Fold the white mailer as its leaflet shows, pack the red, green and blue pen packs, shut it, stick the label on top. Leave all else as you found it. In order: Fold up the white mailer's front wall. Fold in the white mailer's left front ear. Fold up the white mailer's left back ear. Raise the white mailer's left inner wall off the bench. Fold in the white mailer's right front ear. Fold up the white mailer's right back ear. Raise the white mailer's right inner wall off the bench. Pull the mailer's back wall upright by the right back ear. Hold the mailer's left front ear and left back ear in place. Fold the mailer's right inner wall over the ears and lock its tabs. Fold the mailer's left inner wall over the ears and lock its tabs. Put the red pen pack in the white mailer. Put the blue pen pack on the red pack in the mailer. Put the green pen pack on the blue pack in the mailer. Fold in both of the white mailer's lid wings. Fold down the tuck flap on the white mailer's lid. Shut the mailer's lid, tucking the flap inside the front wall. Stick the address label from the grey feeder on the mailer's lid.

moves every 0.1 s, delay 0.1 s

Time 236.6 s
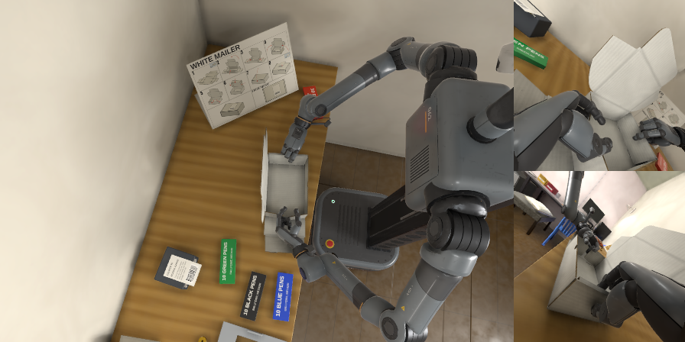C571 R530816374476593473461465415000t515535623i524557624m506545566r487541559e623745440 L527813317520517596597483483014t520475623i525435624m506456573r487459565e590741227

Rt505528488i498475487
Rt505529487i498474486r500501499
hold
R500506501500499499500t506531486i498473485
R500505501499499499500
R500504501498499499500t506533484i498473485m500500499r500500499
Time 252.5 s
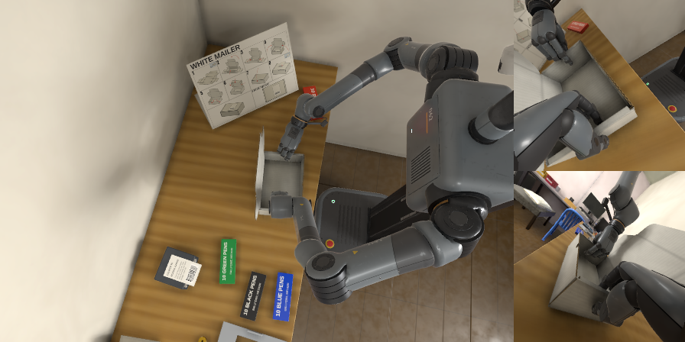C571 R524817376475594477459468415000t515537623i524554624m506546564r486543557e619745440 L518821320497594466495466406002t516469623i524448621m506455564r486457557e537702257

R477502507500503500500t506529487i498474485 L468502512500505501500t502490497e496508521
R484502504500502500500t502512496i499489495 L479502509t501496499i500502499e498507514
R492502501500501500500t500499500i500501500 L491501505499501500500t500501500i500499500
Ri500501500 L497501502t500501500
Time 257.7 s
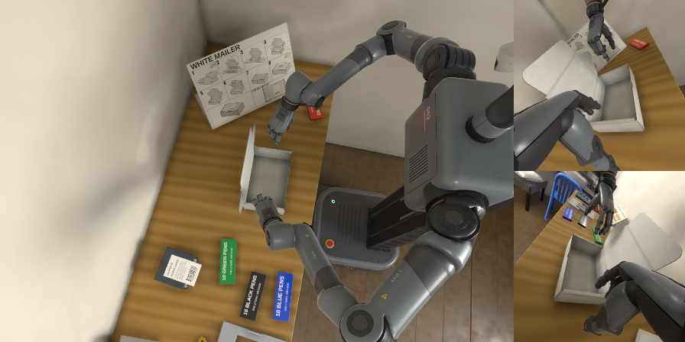C571 R520793387500600504439503421047t517506625i527589627m506549600r487539585e612734447 L508793310500600500536500407096t517513622i529394623m506393624r482393621e554691228

Rm500533508r495553513
Rt500496499m500518500r498520499
Rm500507499r499508498
hold
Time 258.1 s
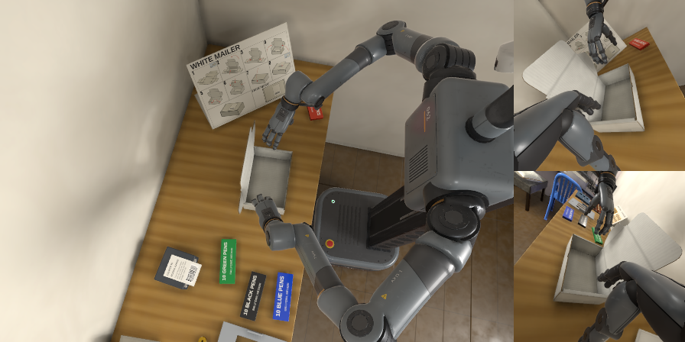C571 R520793387500600504439503421096t517487622i529603624m506603626r482603622e612734447 L508793310500600500536500407096t517513622i529394623m506393624r482393621e554691228

hold
R514506520499508500500t500503501i500498500m500497500r500496500 L505506478500489499500t500497501i500503501m500504500r500503500
R528513540499516500500t500508502i499493500m500491500r501489500 L510513454500477499500t500491502i499508501m500509500r501509500
R537515547499520500500t500511502i500496500m500488500r501489500 L514515441500472500500t500489502i499508501m500511500r501512500
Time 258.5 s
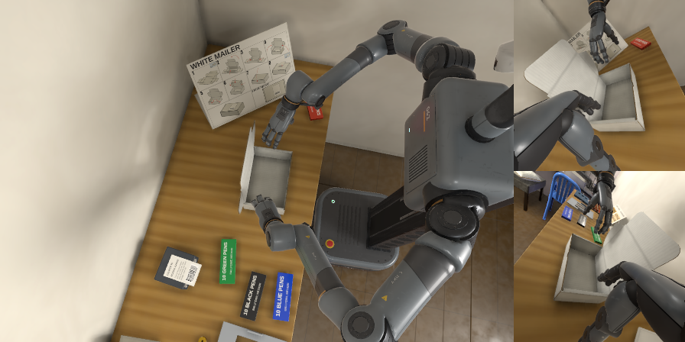C571 R522794391500600503435503424096t517487622i529602625m506606625r482606621e616734448 L508794307500600500542500409096t517513622i529395624m506394624r482394621e557693225

R539514547500520501500t500508501i500498499m500495500r500495500 L515514440500472501500t500492501i499506500m500505500r500505500
R537515549500520501500t500505500i500498499m500496500r500498500 L513516441500472501500t500499500i500501500r500504500
R534516550499520500500t500507501i500495501r500499500 L511517441500472500500t500496500i500503500m500501500
R533517550499519500500t500500499i500499500m500499500 L510517441499472500500t500500499i500502500m500502500r500501500
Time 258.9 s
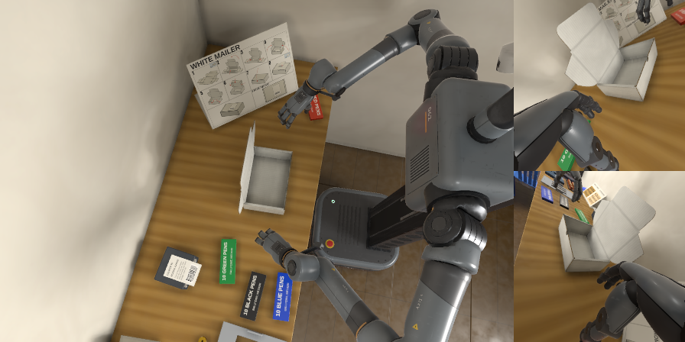C571 R538800411500600502416501446082t517498624i528596625m506597625r483596621e639727452 L514801282500600501575500434083t517502624i528404625m506403624r483403621e580701212

R535516549500519500500t500507501i500496501m500498500 L511517442499472500500t500497500r500501500e537506491
R536516549500520500500t501516500i499490500m500495500 L513516441500472500500t500501500e534503493
R535515547500519500500t500498500i500501500m500499500 L513515443500473500500e529505496
R523510531500512500500t500492499m500501500 L508510463500482500500e519504498
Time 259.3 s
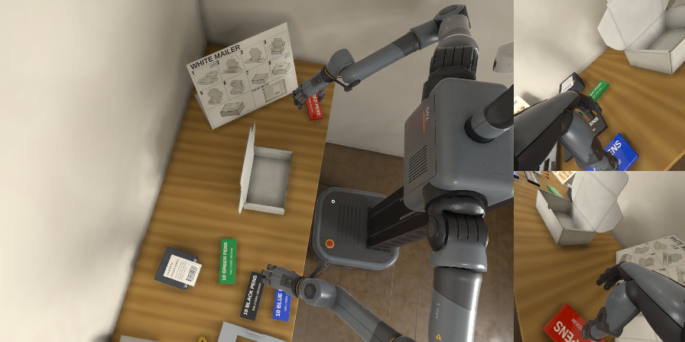C571 R553807433500600500404500473068t517507625i527590626m506593625r483595621e657721449 L519807256500600500595500470079t517501624i528406625m506405624r483405621e597703207

L503505487e506503500
Ri500502499
R498501500 L499501501499500500500
hold
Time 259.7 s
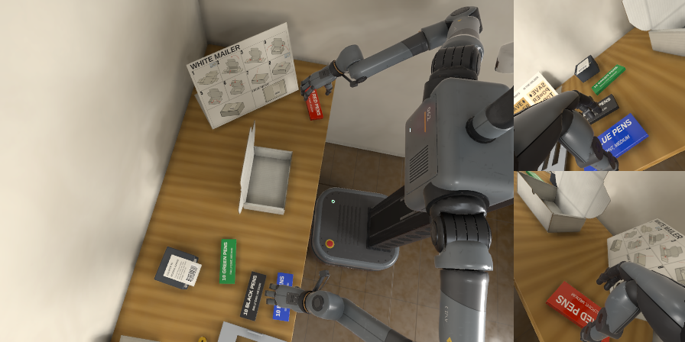C571 R559810441499600500401499484078t517500624i528594625m506594625r483595621e662720447 L521810247500600501599500486080t517502624i528406625m506405624r483405621e602704207

hold
hold
hold
R498500501 L499500502
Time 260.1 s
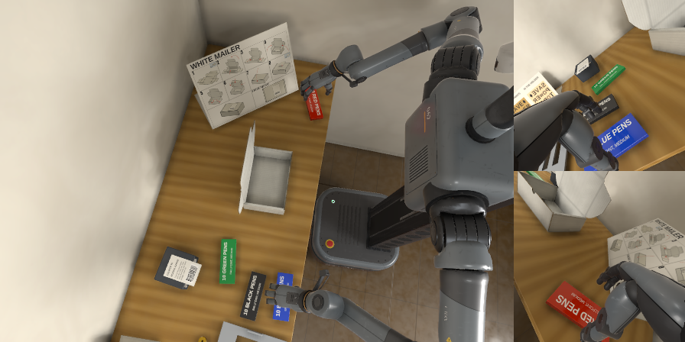C571 R559810441499600500401499484079t517499624i528594624m506594625r483595621e662720447 L521810247499600500599500486080t517502624i528406625m506405624r483405621e602704207

R498501502 L498500503
hold
hold
hold
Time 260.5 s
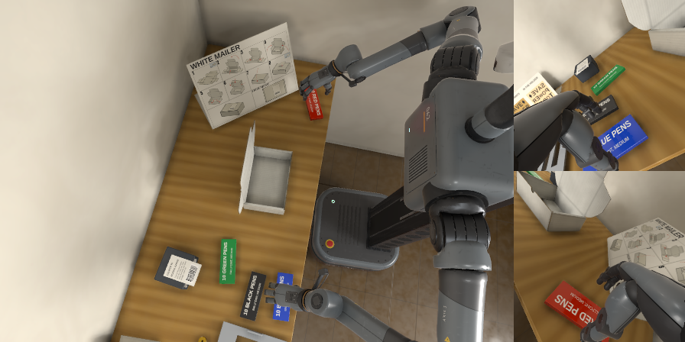C571 R559810441500600500401500483079t517499624i528594624m506594625r483595621e661720447 L520810248500600500599500486080t517502624i528406625m506405624r483405621e601704207

R500509498 L500510498
R499519496 L500520495
R499524495500501500500 L500524493
R500523496 L500523493
